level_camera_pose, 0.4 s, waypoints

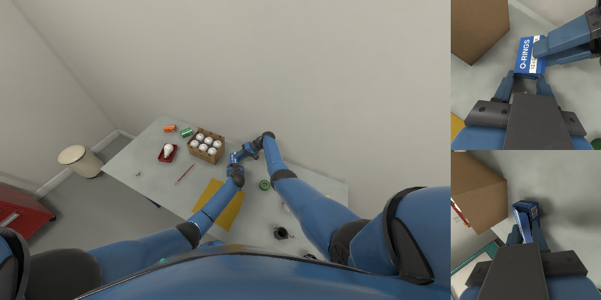R 80 784 523, -69 72 -9, 72 69 0, 27. L 55 812 472, 0 68 73, 100 0 0, 49. Base. Camera 832, 0 80 59, 100 0 0
R520696381431572491572569500027 L514703368500568573600500500049 B500500500

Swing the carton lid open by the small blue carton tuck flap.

R517689381 L514703368500568573600500500043
